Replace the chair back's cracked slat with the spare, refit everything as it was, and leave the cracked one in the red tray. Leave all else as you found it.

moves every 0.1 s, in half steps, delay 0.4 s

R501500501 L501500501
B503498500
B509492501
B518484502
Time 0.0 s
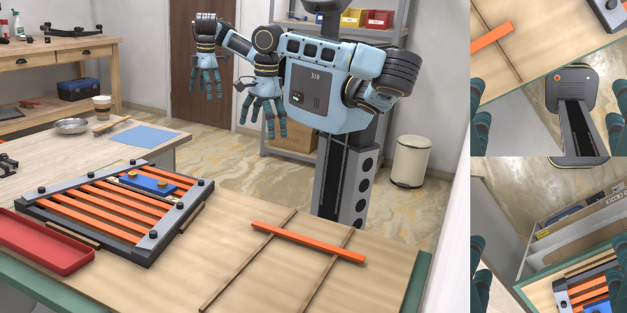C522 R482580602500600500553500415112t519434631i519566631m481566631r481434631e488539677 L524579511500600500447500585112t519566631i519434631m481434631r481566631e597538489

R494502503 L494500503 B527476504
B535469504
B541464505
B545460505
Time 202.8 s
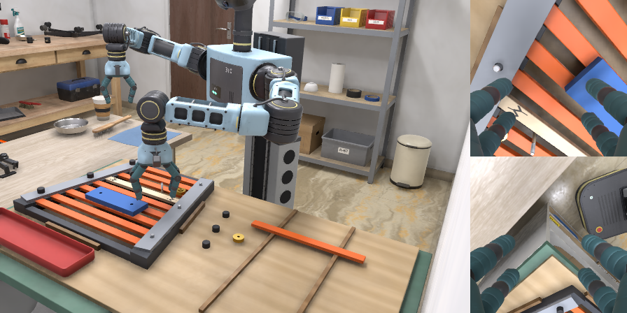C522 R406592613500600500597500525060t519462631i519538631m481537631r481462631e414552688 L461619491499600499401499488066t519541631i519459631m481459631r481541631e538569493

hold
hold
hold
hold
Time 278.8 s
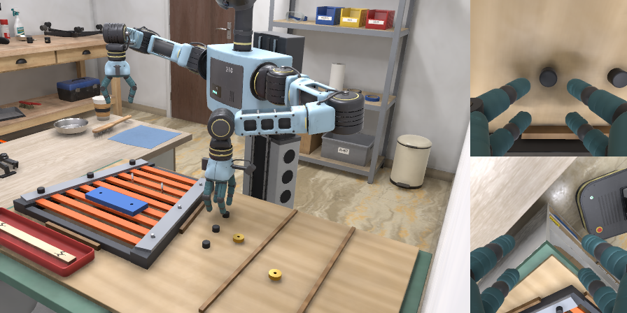C522 R406592613500600500597500526060t519462631i519538631m481537631r481462631e413552688 L498630497500600499469499405032t518524631i519476631m481475631r481524631e574565502

L501520501t500502501i500496501
L501516501i500497500m500498501
hold
hold
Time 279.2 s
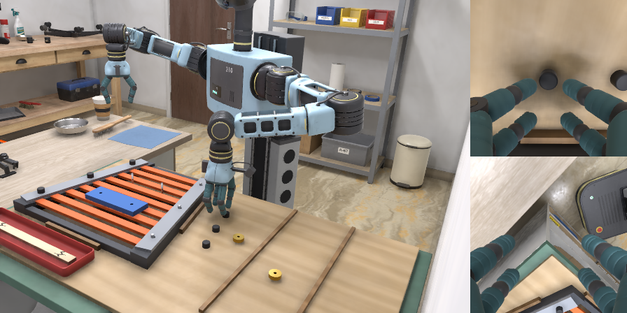C522 R406592613500600500597500526060t519462631i519538631m481537631r481462631e413552688 L498632497500600499469500405022t518520630i519482630m481481630r481519630e574566502

L500500503
hold
hold
Lt500495500i500505500m500505500r500494500
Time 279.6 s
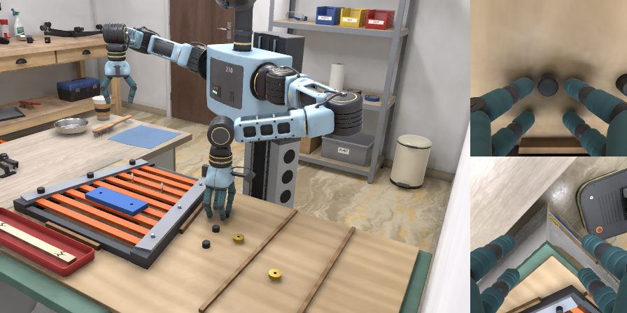C522 R406592613500600500597500526060t519462631i519538631m481537631r481462631e413552688 L499635497500600500469500405028t518522631i519478631m481478631r481522631e574566502

L501502501
L501500501t500495500i500505500m500505500
Lt500495500i500505500m500506500r500494500
Lt500499499i500501499m500503499r500498499
L500496500t500493497i500510496m500511496r500490496
L500484500t500488495i500518492m500518492r500483492
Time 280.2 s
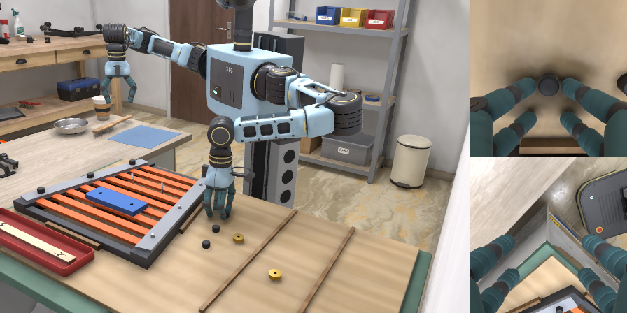C522 R406592613500600500597500526060t519462631i519538631m481537631r481462631e413552688 L498635497500600500469500405020t518518631i519482631m481480631r481519631e574566502

L501466501t500486494i500522490m500521490r500479490
L500438506m500515493r500485493
L493412516t500491497i500515494m500505498r500495498
L474396539t500493497i500513495m500503499r500498499
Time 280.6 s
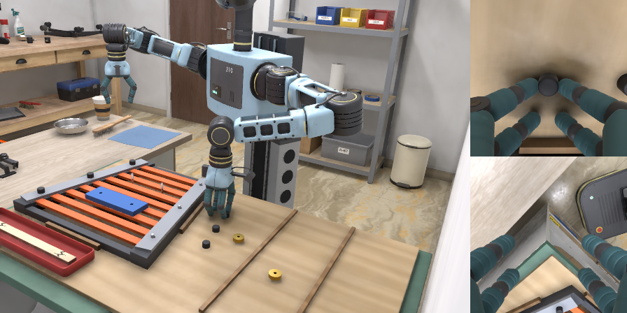C522 R406592613500600500597500526060t519462631i519538631m481537631r481462631e413552688 L498634497500600500469500405014t518515630i519484630m481490629r481509628e574566502

L454398569t500491497i500515494m500505498r500495498
Re500500500 L432422598t500489496i500518493m500508497r500493497e417474466
L419452619t500488495i500520491m500510495r500490495e393468462
L424480613t500486494i500522490m500512494r500489494
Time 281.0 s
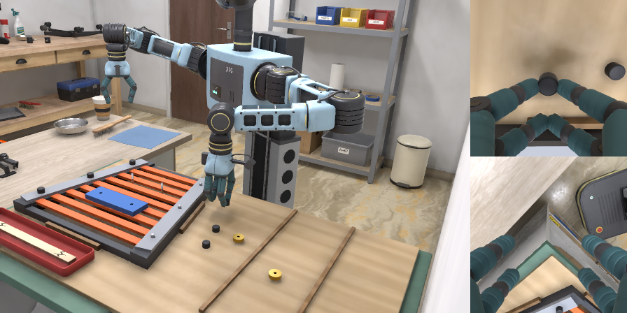C522 R406592613500600500597500526060t519462631i519538631m481537631r481462631e413552688 L497622499500600499469499405014t518514630i519485630m481493627r481505627e574565502

L438502595
L461514565t500487495r500489494
L481520535
L495518514
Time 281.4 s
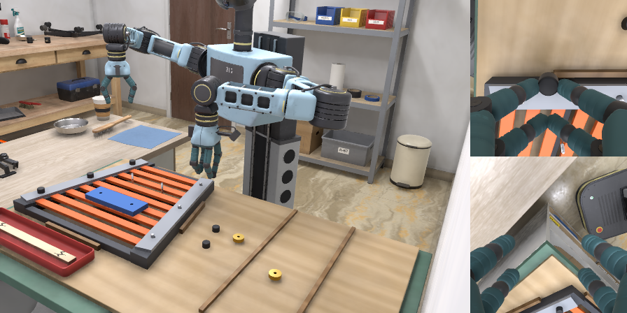C522 R406592613500600500597500526060t519462631i519538631m481537631r481462631e413552688 L487612514500600499469499405013t518514630i519485630m481494627r481505627e563562497

L499512504t500491497i500515494m500505498r500495498
Lt500495498i500509497m500499500r500501500
L501502501
Lt500494498
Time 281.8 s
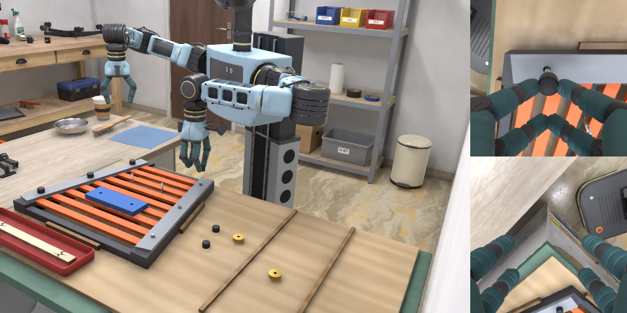C522 R406592613500600500597500526060t519462631i519538631m481537631r481462631e413552688 L480614524501600499469499405013t518514630i519485630m481494627r481505627e550560495

Lm500501500r500499500
hold
L501500501
L501508501
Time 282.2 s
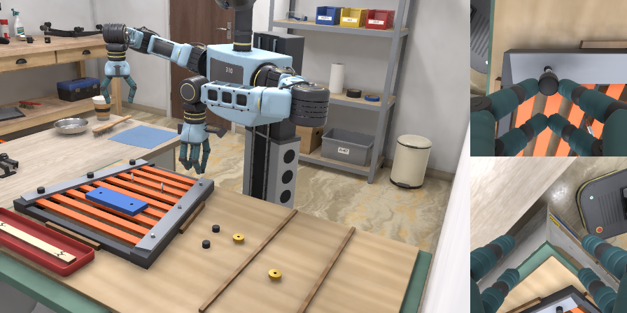C522 R406592613500600500597500526060t519462631i519538631m481537631r481462631e413552688 L480615524500600499469500405014t518515630i519485630m481492628r481507628e550560495

L500520503
L500530503
L500534503
L500530503
L501524501
L501516501
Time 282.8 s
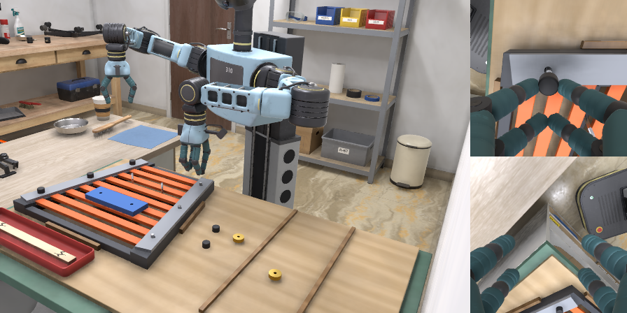C522 R406592613500600500597500526060t519462631i519538631m481537631r481462631e413552688 L480617524500600500469500405014t518515630i519485630m481492628r481507628e550560495

L501512501
L501508501
L501508501
L501506501
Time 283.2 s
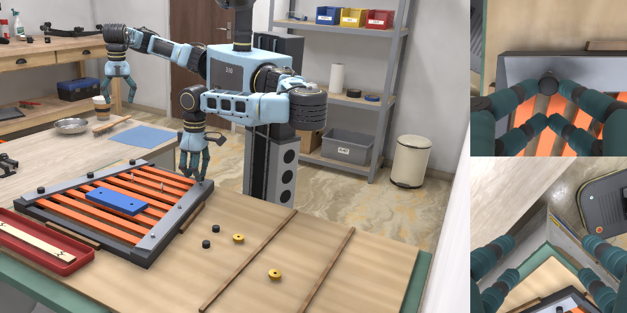C522 R406592613500600500597500526060t519462631i519538631m481537631r481462631e413552688 L480622524500600500469500405014t518515630i519485630m481492628r481507628e550562494

L501508501
hold
hold
L503504500501500501500t500493498i500513495m500504498r500496498
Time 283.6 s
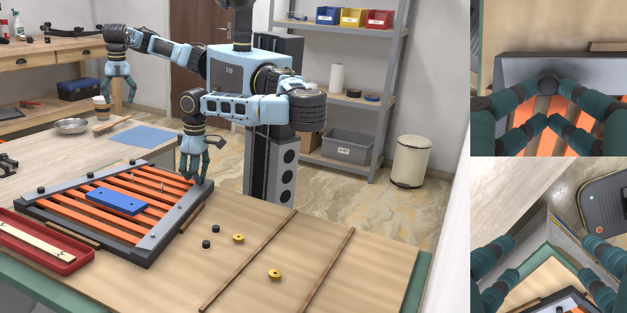C522 R406592613500600500597500526060t519462631i519538631m481537631r481462631e413552688 L480624524500600499469500405014t518515630i519485630m481492628r481507628e549563494

Lt500492497i500515494m500506497r500494497
Lt500490497i500517493m500508496r500492496
L501500501t500492497i500513495m500504498r500496498
Lt500496499i500507498m500501500r500500501
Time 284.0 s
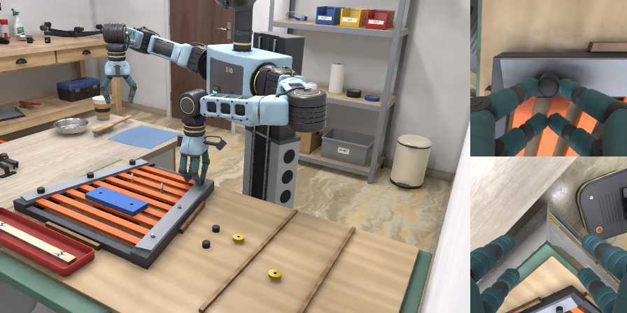C522 R406592613500600500597500526060t519462631i519538631m481537631r481462631e413552688 L479624524500600499469499405014t518514630i519485630m481492628r481507628e549563494

Lt500499499i500502499m500500501r500501500
L501500501t500501500i500499500m500499500r500501500
Lt500503500i500497500m500497500r500503500
L501496501t500505500i500495500m500495500r500504500
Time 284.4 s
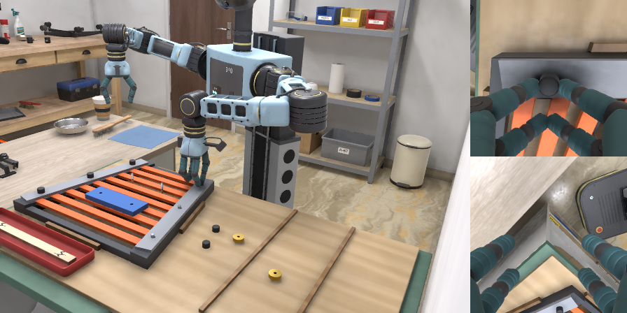C522 R406592613500600500597500526060t519462631i519538631m481537631r481462631e413552688 L479625524500600500469500405013t518515630i519485630m481493627r481505627e550563494

L501478501t500506500i500494500m500490502r500510502
L504462496t500504500i500496500m500490502r500511502
L512456467m500491502r500510502
L522464433
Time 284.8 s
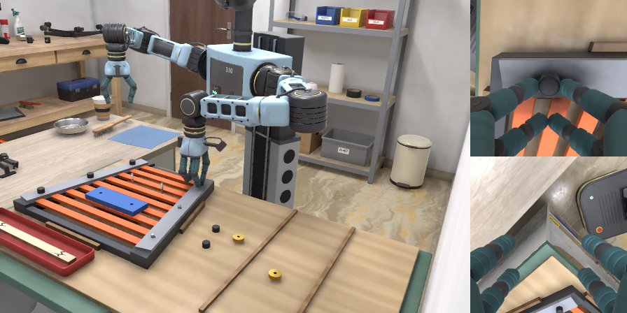C522 R406592613500600500597500526060t519462631i519538631m481537631r481462631e413552688 L479625524500600500469500405017t518517631i519483631m481492628r481507628e550563494

L532478396500498500500r500504501
L540490370m500498501
L544498357r500502501
L546506354
